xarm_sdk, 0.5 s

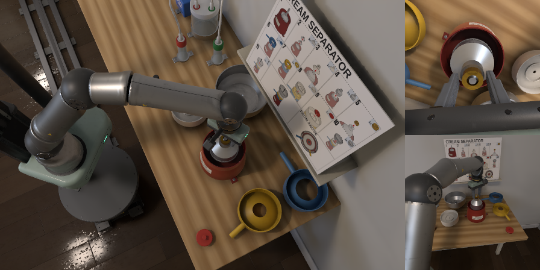R 604 167 991, 0 0 -100, -96 27 0, 42. Base. Camera 647 -172 1934, -11 33 -94, 95 31 -1
arm.set_servo_cartesian([604.1, 167.3, 991.2, 179.8, 0.2, -105.4])
arm.set_gripper_position(326)
base.move(0.0, 0.0, 0.0)

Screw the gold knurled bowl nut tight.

arm.set_servo_cartesian([604.0, 166.9, 991.7, 180.1, 0.2, -83.6])
base.move(-0.1, 0.1, 0.0)
